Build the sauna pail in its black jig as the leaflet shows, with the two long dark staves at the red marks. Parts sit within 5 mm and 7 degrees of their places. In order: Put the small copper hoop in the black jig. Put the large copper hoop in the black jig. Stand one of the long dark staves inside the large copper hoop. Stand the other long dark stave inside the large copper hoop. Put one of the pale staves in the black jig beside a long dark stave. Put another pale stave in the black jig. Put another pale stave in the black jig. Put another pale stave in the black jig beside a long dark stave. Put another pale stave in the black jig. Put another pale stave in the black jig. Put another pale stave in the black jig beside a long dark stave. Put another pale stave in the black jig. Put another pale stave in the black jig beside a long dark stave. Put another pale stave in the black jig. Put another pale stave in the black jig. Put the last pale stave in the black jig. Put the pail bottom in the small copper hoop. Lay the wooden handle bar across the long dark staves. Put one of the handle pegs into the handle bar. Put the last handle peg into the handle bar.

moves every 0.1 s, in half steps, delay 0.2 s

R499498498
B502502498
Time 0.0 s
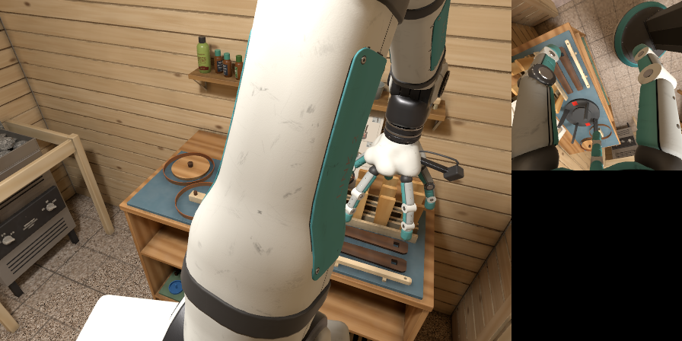C537 R562613376500600500401500512158t500410647i585472647m553573647r447573647l415472647e516489309

B509508494
B518515488
B527523483
B535529478
B541535474
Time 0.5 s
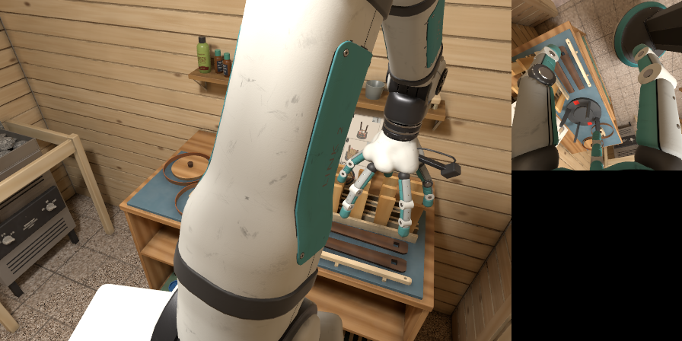C537 R561613381500600500401500516158t500410647i585472647m553573647r447573647l415472647e513489316

B546538470
R500500500 B549540468
B551541467
B550541467
B548540469
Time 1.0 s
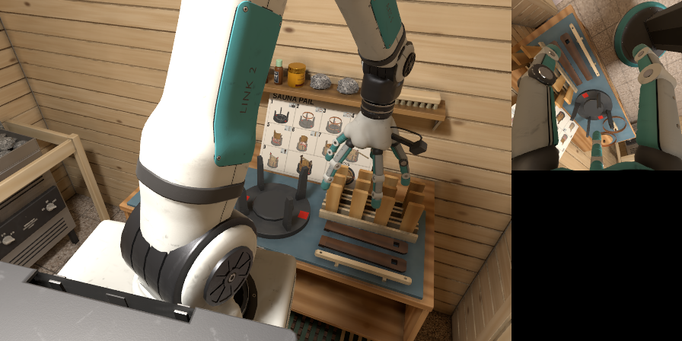C537 R556613401500600500404500527158t500410647i585472647m553573647r447573647l415472647e501489342

B544537472
B538532475
B531526479
B524520484
B515513490
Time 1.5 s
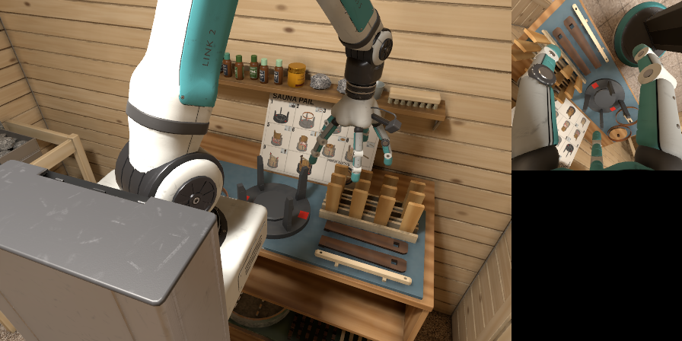C537 R554613420500600500407500536158t500410647i585472647m553573647r447573647l415472647e494489366

hold
hold
hold
hold
hold
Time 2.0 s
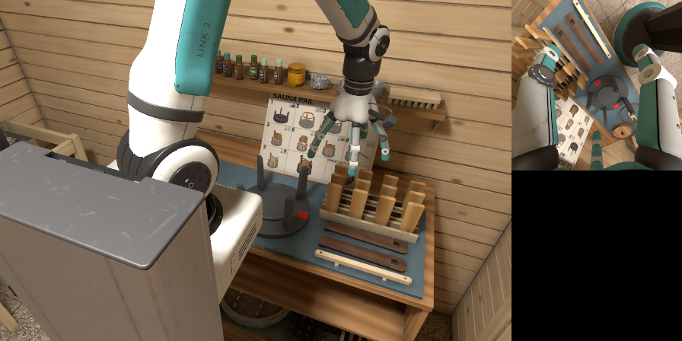C537 R554613422500600500408500538158t500410647i585472647m553573647r447573647l415472647e492489370

hold
hold
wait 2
Rt500495498i505499498m503504498r497504498l495499498
Rt500486492i514496493m508512493r492512493l486496493
Rt500478485i522493486m513518486r487518486l478493486
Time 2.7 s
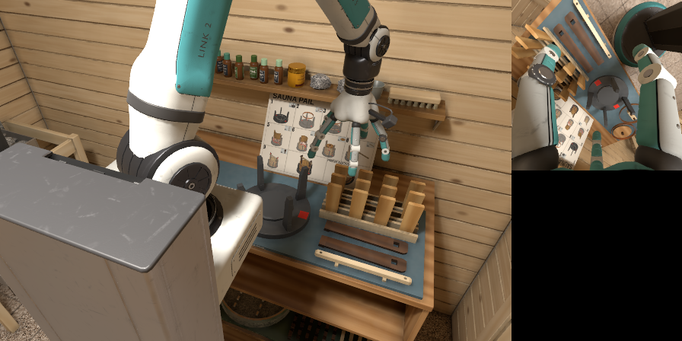C537 R555613423500600500407500538158t500410647i586472647m553573647r447573647l414472647e493489370

Rt500478483i522493484m514519484r486519484l478493484
hold
Ri508497493l492497493
hold
hold
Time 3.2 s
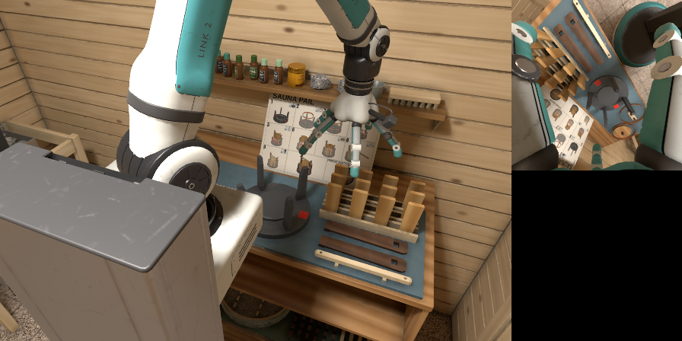C537 R554613423500600500407500538158t500385629i609465632m568593631r432593631l391465632e493489370

R486504505500502500500
R469510511500506500500
R445518523500510500500
R425526532500516500500
R409532540500520500500
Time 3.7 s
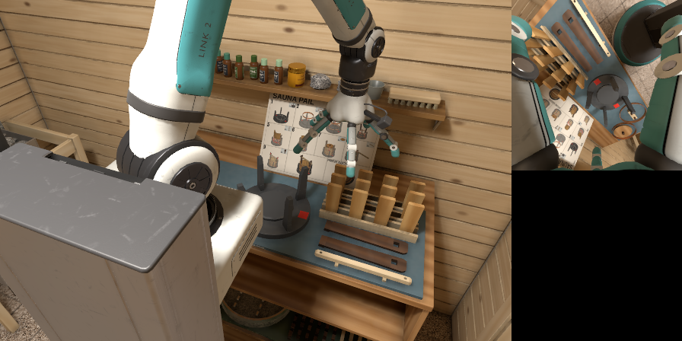C537 R550615425500600500409500541158t500383627i612463629m569596629r431596629l388463629e491489371

R398536545500520500500
R392540547501520502500
R392540547503522501500
R393540546503522501500
R393538546501522502500
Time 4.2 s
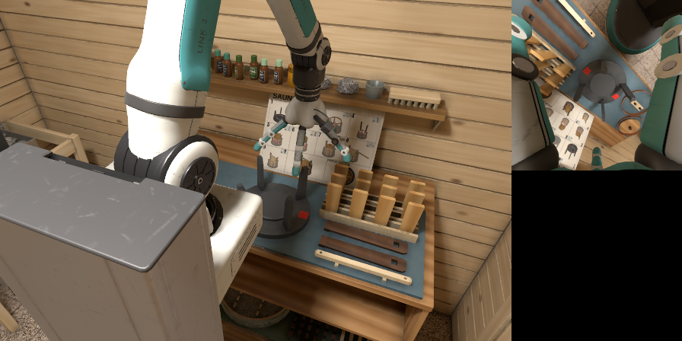C537 R524625437500600499418501557158t500383627i612463629m569596629r431596629l388463629e485489378

R392538547501522502500
R393540548501522502500
R393540548501522502500
R393540546501520502500
R394540547501520502500
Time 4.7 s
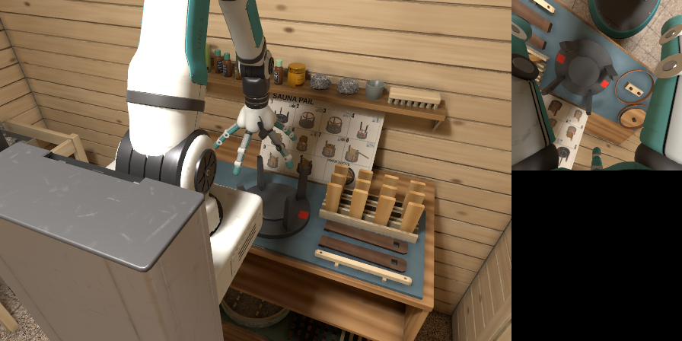C537 R494636451501600499432501573158t500383627i612463629m569596629r431596629l388463629e477494392

R396544546502522503500
R399554544504520502500
R408568538503518501500
R421588534501514502500
R438604525501510502500
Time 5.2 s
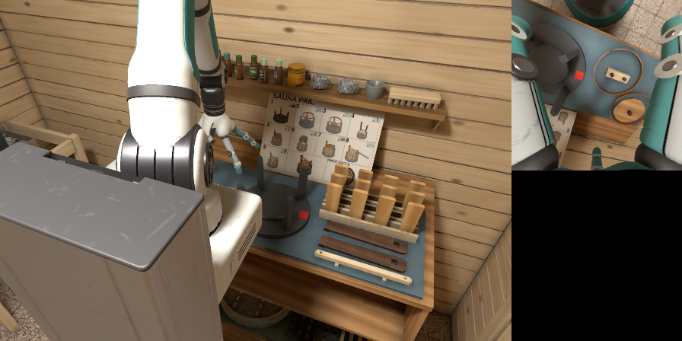C537 R466649464501600500448501585158t500383627i612463629m569596629r431596629l388463629e466505408

R455614516501506502500
R470618509
R483608504
R493592500
R499566498
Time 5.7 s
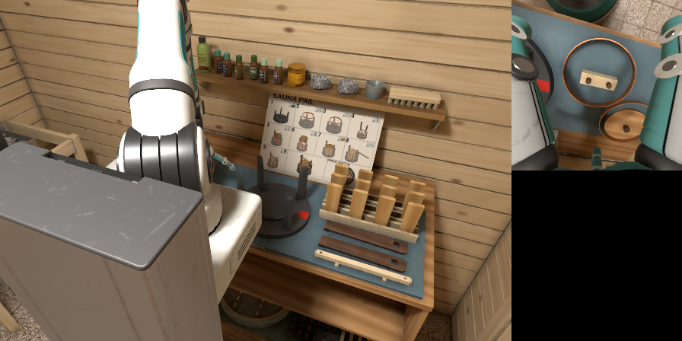C537 R452679469501600499454501589158t500383627i612463629m569596629r431596629l388463629e458527426

R501542497
R502520499
hold
hold
hold
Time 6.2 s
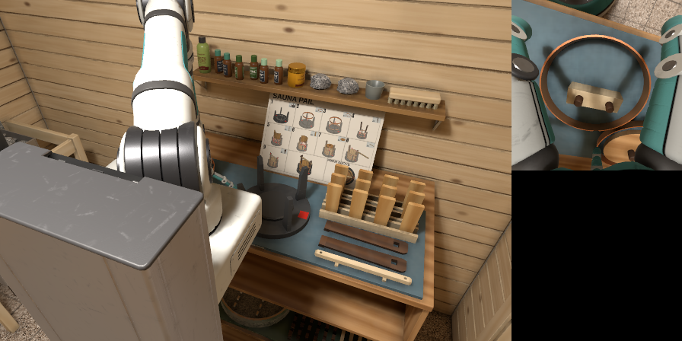C537 R451693470500600500453500589158t500383627i612463629m569596629r431596629l388463629e457536430

hold
hold
hold
R502496496
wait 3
R502508496t500504502i496501502m498497502r502497502l504501502
R505516497t500507506i493503505m495494505r505494505l507502505
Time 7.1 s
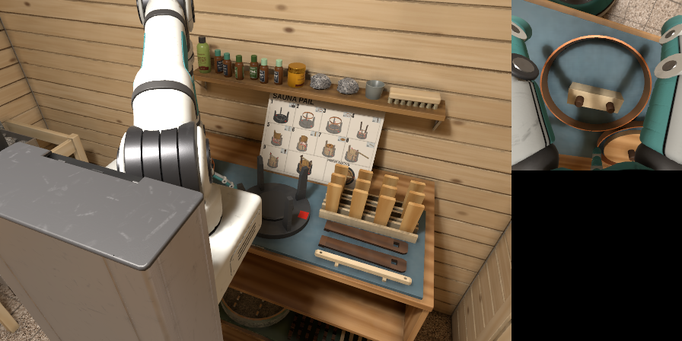C537 R451692469500600500453500588158t500383627i612463629m569596629r431596629l388463629e457536430

R507520496t500510508i490503506m494491506r506491506l510503506
R507518496t500511509i490503507m493491507r507491507l511504507
R505512497501502502500t500511509i489504508m493491508r507491508l511504508
Rt500511508i490503508m494491508r506491508l510504508
R501498497t500511507i489504507m493491507r507491507l511503507
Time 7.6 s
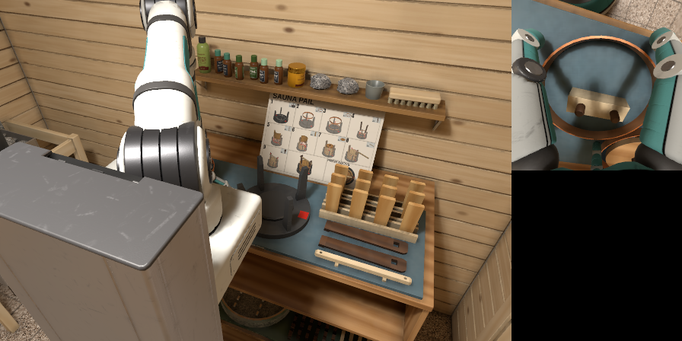C537 R453697469500600500454500589158t500396638i600467637m561585637r439585637l401468637e458539432

Rt500511506i489503507m499499501r507490507l511504507
Rt500498498i499501500r501498500l512504504
Rt500505501i487504505m492487506r508489505l510503504
Rt500520506i465511510m477468512r522470510l531509508
R501500497t500536508i442518509m464450510r534453509l551516507
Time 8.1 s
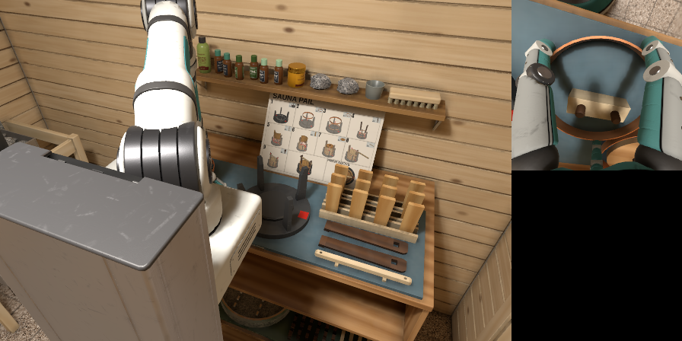C537 R453697469500600500454500589158t500403642i595469641m560582640r442580642l410471643e458539432

Rt500539508i437521507m461447507r538449506l557519505
Rt500539508r538451506l557520505
hold
Rm463447507r539451506l556519505
Rt500539507
R501500497
hold
R501496497
R501482497
R503458498
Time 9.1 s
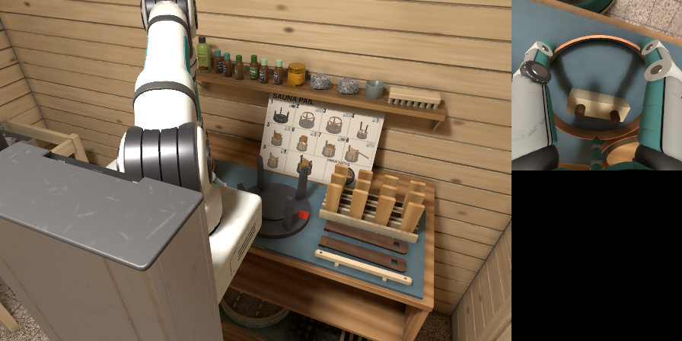C537 R452697469499600500454500589158t500405643i593469642m558580641r443578642l411471644e458539432

R505434497500498500500
R509412496
R517392496500496500500i439522506l556517505
R524378496500494500500
R529374493500494500500
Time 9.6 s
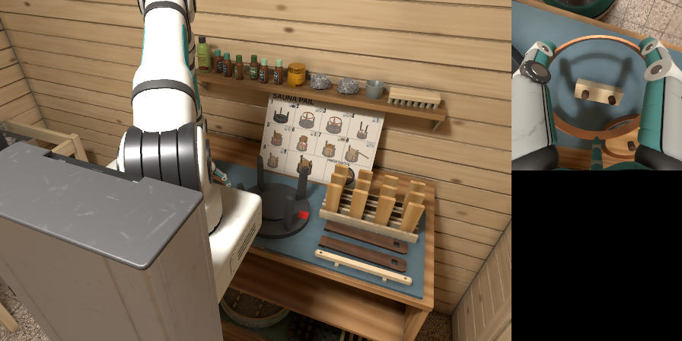C537 R454681468499600500453500588158t500405643i593469642m558580642r443578642l411471644e460523424

R545382489499494498500
R575406486499494498500
R601438482
R618476478
R625502478
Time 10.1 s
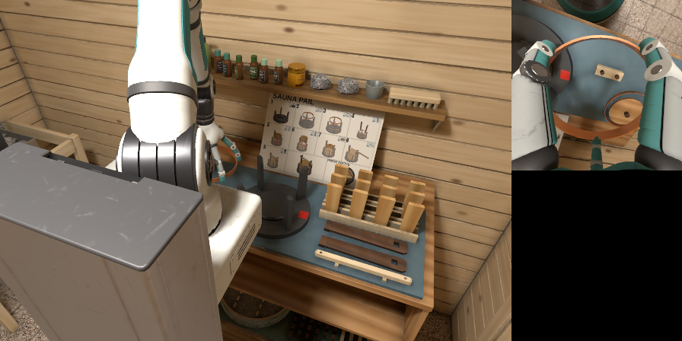C537 R468652466500600501448499586158t500405643i593469642m558580642r443578642l411471644e470504407

R627514477
R622516477i439523506r539452506
R611514478
R591512482
R564508488
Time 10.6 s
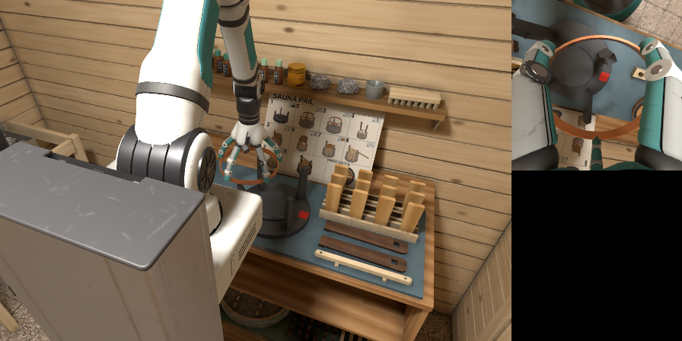C537 R501653460499600500448500586158t500405643i593469642m558580641r443578642l411471644e486506406

R539504493
R517502496
hold
Rt501540507r540452506l555516505
hold
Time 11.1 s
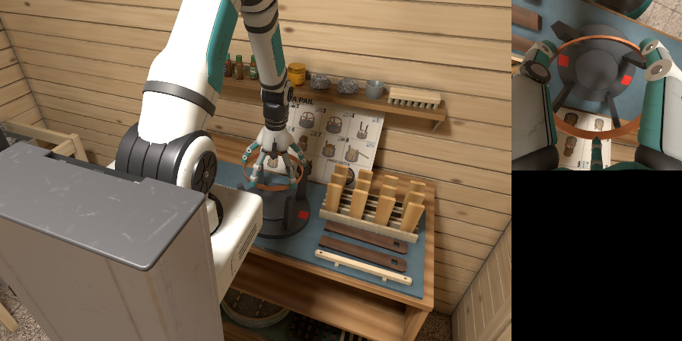C537 R513655458500600500448500586158t500405643i593469642m558580641r443578642l411471644e492507406

hold
R505514497
R507534496
R505556497
R502572496
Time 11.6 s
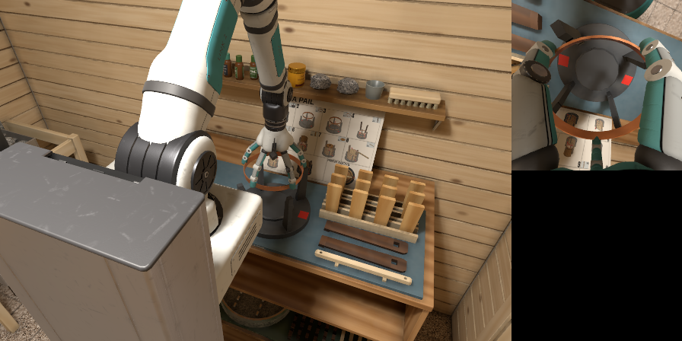C537 R513658458500600500448500586158t500405643i593469642m558580641r443578642l411471644e493510408

R501582497
R501580497
R501564497t501540507l554516505
R501546497
R501530497
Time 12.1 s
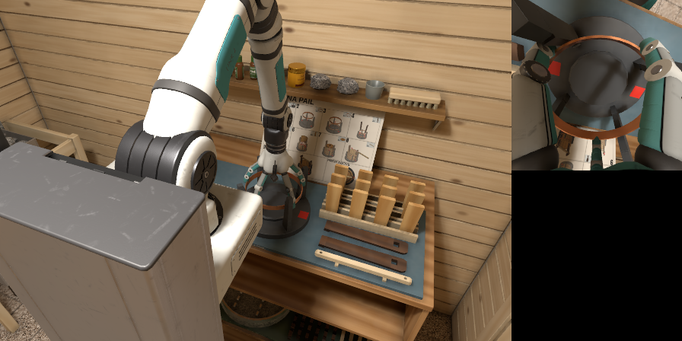C537 R514679458500600500448500586158t500405643i593469642m558580641r443578642l411471644e497524419

R501520497
R501508497
Rt501540507r540453506l553515506
hold
hold
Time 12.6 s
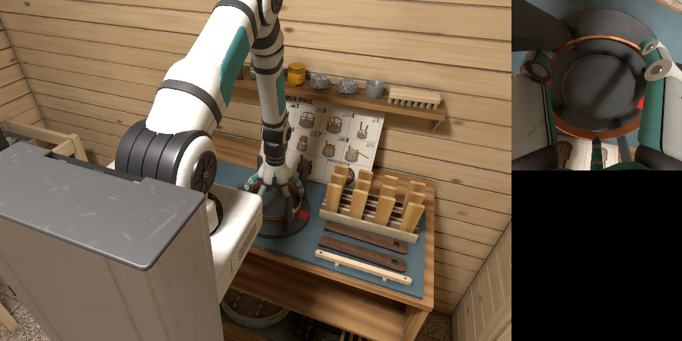C537 R514685458500600500448500586158t500405643i593469642m558580641r443578642l411471644e498528421

R501502497t501520506i469512509m481473510r520476509l526507507
Rt500501500i500500501m500500501r500500501l500500501
R501500497t500499500i501500500m500501500r500501500l499500500
Rt500499500
R501498497t500500499i499500500m499499500r500499500l501500500
R501494497t500500499i500500499m500499499r500500499l500500499
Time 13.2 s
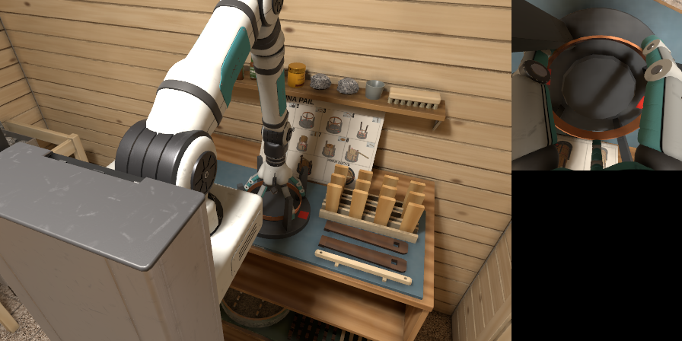C537 R514685458500600500448500586158t500403642i596469641m560583640r442580641l408471643e498529421

R502478499t500496497i503499497m502502497r498503497l496499497
R502460499t500489493i508498493m505506494r495507493l490496492
R501430497t500488492i511497492m506509492r493510491l486495490
R501404497t500489491i512496492m507510492r492511491l485495490
R499382498t500490492i511497493m506509493r493510493l487496492
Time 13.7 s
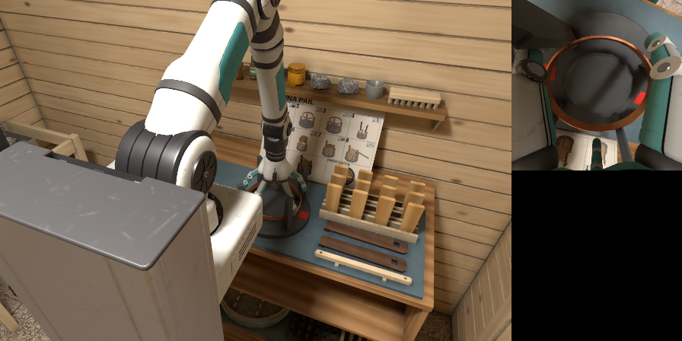C537 R514679458500600500448500586158t500396637i600467637m562586636r439584637l403469638e498525419

R494378502t500492494
R465400524498498501500t500495496i503499498
R430434550498496501500
R405470567m501501499
R395492573500498500500
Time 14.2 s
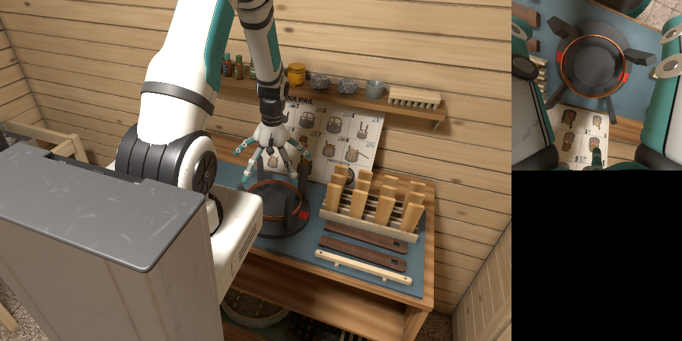C537 R508651461500600500448500585158t500383627i613464628m569595629r430596629l388464629e490506406

R391500574501496502500
R391498574501496502500
R391498574501496502500
R391500574
R392502573501496502500
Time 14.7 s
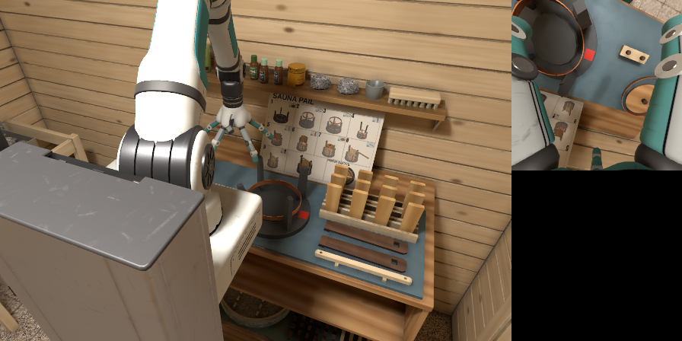C537 R477649484501600500445500583158t500383627i613463629m569596629r430596629l387464629e472512415

R393504575
R395516573501498502500
R399532568501498502500
R411560561501496502500
R425586550
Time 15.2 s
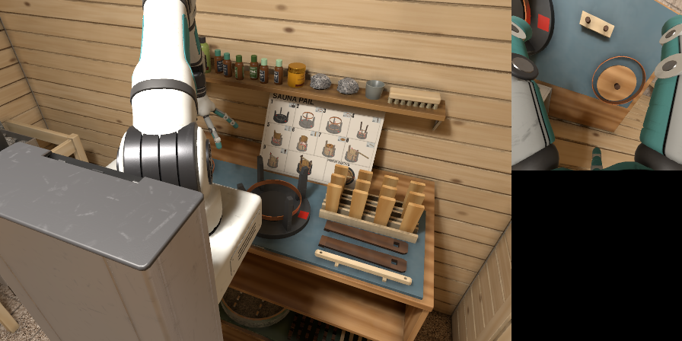C537 R450652503500600499443501582158t500383627i613463629m569596629r430596629l387464629e461523423

R445608537
R464618525
R480612513
R490596507
R497570502
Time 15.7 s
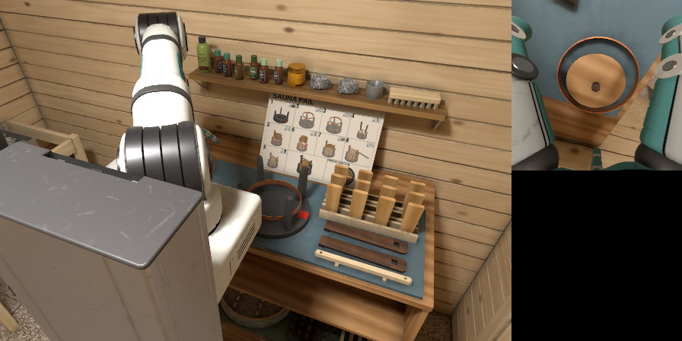C537 R434679515500600499442501581158t500383627i613463629m569596629r430596629l387464629e451552434

R502546499
R502520499
hold
hold
hold
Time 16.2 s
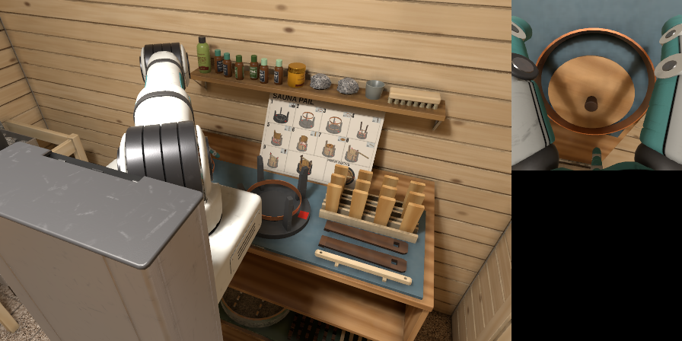C537 R433693516500600500442500581158t500383627i613463629m569596629r430596629l387464629e450568436

hold
R502508496t500504503i496501503m498497503r503496503l504501503
R504518495t500507506i492502505m495493505r505493505l508502505
R507522496t500510509i489503507m493491507r506491507l511503507
R505518497t500511509i489504508m493490508r506491507l511504508
R502510496t500511509i489504508m493491508r507491508l511504508
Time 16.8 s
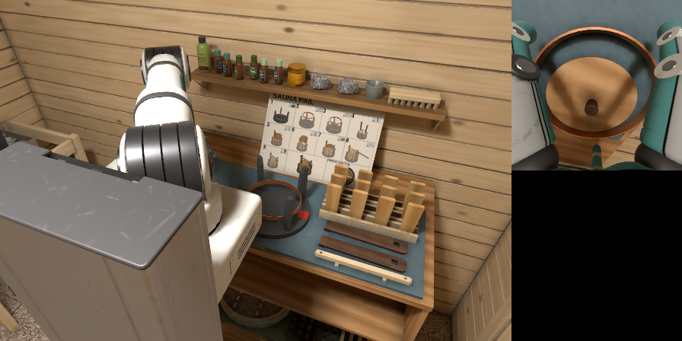C537 R433696516500600500442500581158t500390633i605465633m565589634r435590634l395465633e450571437

Rt500511508i491503507m494491508l510503507
R501500497t500506503i489504506m494492505r507491506l511503506
Rt500519507i469510511m482475511r519474511l530509511
R501504497t500533510i449516512m469457512r531457512l550516512
Rt500538511i442519511m465453511r535452511l557519511
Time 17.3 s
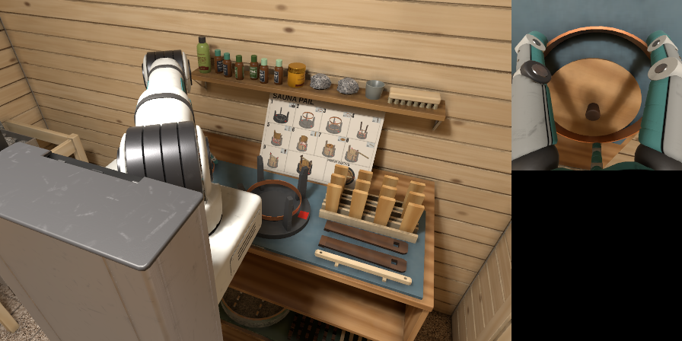C537 R433697516500600500442500581158t500395638i600467638m562585638r438585638l400467638e450572437

Rt500538511
Rm466454510
R502502496i443518511
Rl556518511
hold
R501494494
R501478494
R502450496
R503426498
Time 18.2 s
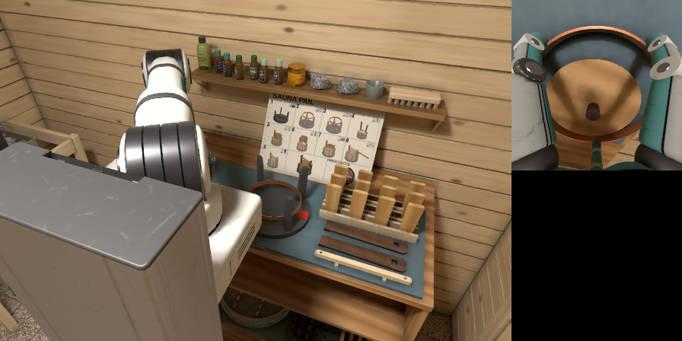C537 R433697515500600500442500581158t500396638i599468638m561583639r439583639l401468638e450571437

R509404492500502500500
R515388487500506500500
R519376485500506500500
R524374482500506500500
R540384470500506500500i442517510l557517510
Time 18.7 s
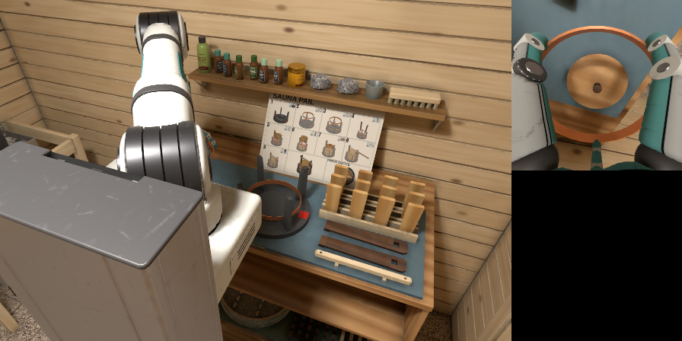C537 R436670513500600501444499583158t500396638i599468638m561583639r439583639l401468638e452545433

R560402457497506499500
R581434441
R595468431
R602494426
R604504425
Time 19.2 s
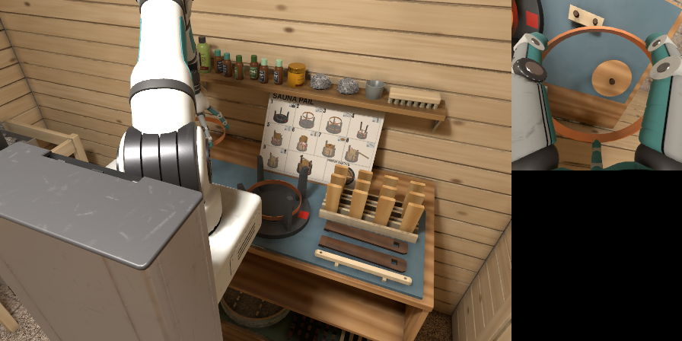C537 R451650503500600500447499585158t500396638i599468638m561583639r439583639l402468638e459524424

R604508425
R604508425
R604508425
R604506425
R604506425
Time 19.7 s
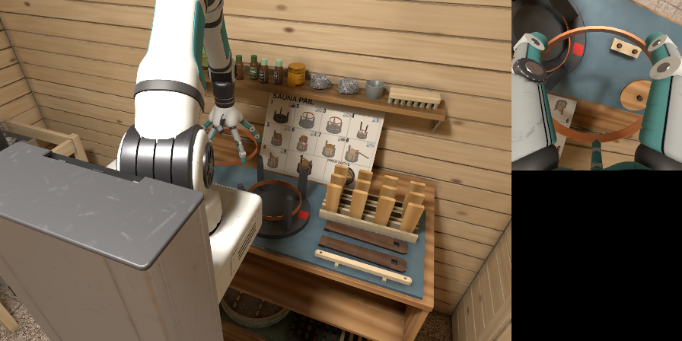C537 R481652481499600500447500585158t500396638i599468638m561583639r439583639l402468638e475511415

R602508426t500539510i442516510m467455510r534454510l557516510
R594508432
R582506439
R562504453
R542502466
